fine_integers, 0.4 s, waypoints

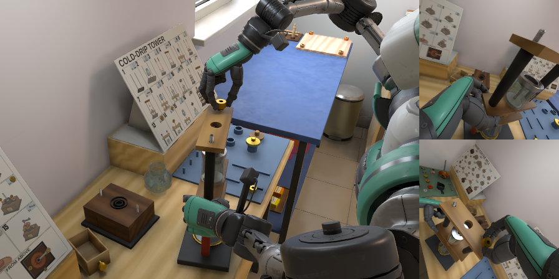R 451 -20 1161, 0 0 -100, 83 56 0, 16, tips 14 31 124, 25 61 126, 6 62 125, -10 43 56, -22 42 51. L 419 116 984, 21 -82 -53, -97 -24 -1, 34, tips 15 -12 125, 13 -78 125, 6 -44 65, -10 -40 58, -21 -40 52. Base. Camera 186 704 1565, 31 -78 -55, -92 -40 4
45088,-1971,116051,14750,27736,-27,1592,1445,3072,12440,2471,6111,12604,604,6217,12496,-1035,4314,5599,-2184,4156,5082,41873,11650,98388,18303,-14341,10202,3418,1516,-1168,12463,1349,-7779,12521,630,-4394,6543,-952,-4048,5759,-2115,-3979,5248,0,0,0

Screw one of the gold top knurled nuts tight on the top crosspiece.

45076,-1866,115981,24515,19626,-78,92,1746,4178,12139,2234,5088,12286,571,5765,12341,-1073,4257,5577,-2133,4138,5114,41939,11662,98331,18325,-14321,10188,1940,1615,-4466,11763,1849,-4511,11645,630,-4494,6231,-1007,-4144,5626,-2111,-4070,5188,-1,-6,-2
